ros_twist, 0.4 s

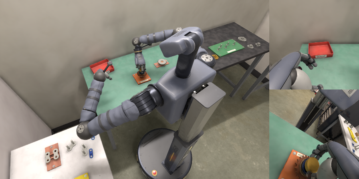R 479 -86 103, 0 1 -100, -93 36 0, 35, tips 15 22 124, 24 71 125, 6 72 125, -10 43 56, -22 42 51. L 510 202 177, 9 -52 -85, -98 -18 0, 50, tips 15 -15 124, 24 -79 126, 7 -80 125, -10 -40 66, -21 -39 60. Base. Camera -282 502 1031, 52 -35 -78, -58 -81 -3

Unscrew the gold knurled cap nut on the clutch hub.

right_twist: {linear: {x: 0.000, y: 0.000, z: 0.003}, angular: {x: 0.01, y: -0.01, z: 2.06}}
right_gripper: {position: 0.022}
right_thumb: {thumb_x: 0.002, thumb_y: -0.051, thumb_z: 0.012}
right_index: {index_x: 0.004, index_y: 0.028, index_z: 0.006}
right_middle: {middle_x: -0.002, middle_y: 0.023, middle_z: 0.007}
right_ring: {ring_x: 0.000, ring_y: 0.000, ring_z: 0.000}
right_little: {little_x: 0.000, little_y: 0.000, little_z: 0.000}
left_twist: {linear: {x: 0.000, y: 0.000, z: 0.000}, angular: {x: 0.00, y: 0.00, z: 0.00}}
left_gripper: {position: 0.050}
left_thumb: {thumb_x: 0.000, thumb_y: 0.000, thumb_z: 0.000}
left_index: {index_x: 0.000, index_y: 0.000, index_z: 0.000}
left_middle: {middle_x: 0.000, middle_y: 0.000, middle_z: 0.000}
left_ring: {ring_x: 0.000, ring_y: 0.000, ring_z: 0.000}
left_little: {little_x: 0.000, little_y: 0.000, little_z: 0.000}
cmd_vel: {linear: {x: 0.000, y: 0.000}, angular: {z: 0.000}}
